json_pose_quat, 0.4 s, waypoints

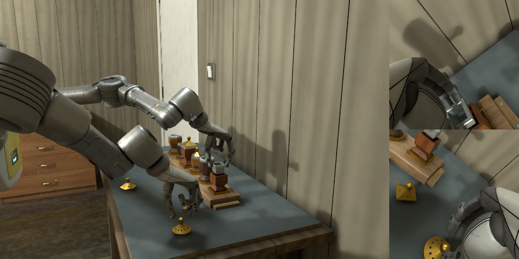R 568 -347 896, -1 0 -100, 100 0 -1, 27, tips 15 29 134, 26 72 135, 7 72 135, -11 44 71. L 749 -194 966, 0 0 -100, -100 2 0, 35, tips 14 -23 134, 25 -74 136, 7 -74 135, -11 -46 60. Base. Camera 335 -1102 1295, 33 92 -21, 94 -34 -1
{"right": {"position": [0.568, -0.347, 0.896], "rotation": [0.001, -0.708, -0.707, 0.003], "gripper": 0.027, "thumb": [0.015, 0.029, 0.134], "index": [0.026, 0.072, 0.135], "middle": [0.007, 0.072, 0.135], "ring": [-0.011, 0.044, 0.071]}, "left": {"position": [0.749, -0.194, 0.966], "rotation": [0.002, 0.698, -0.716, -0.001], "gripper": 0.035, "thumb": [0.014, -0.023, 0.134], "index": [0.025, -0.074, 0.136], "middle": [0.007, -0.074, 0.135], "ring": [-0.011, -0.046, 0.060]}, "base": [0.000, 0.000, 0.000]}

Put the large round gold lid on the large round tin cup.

{"right": {"position": [0.569, -0.348, 0.876], "rotation": [0.001, -0.708, -0.706, 0.002], "gripper": 0.015, "thumb": [0.016, 0.034, 0.134], "index": [0.026, 0.064, 0.135], "middle": [0.007, 0.064, 0.135]}, "left": {"position": [0.749, -0.195, 0.950], "gripper": 0.020, "thumb": [0.012, -0.032, 0.132], "index": [0.026, -0.071, 0.134], "middle": [0.007, -0.070, 0.134], "ring": [-0.011, -0.045, 0.061]}}
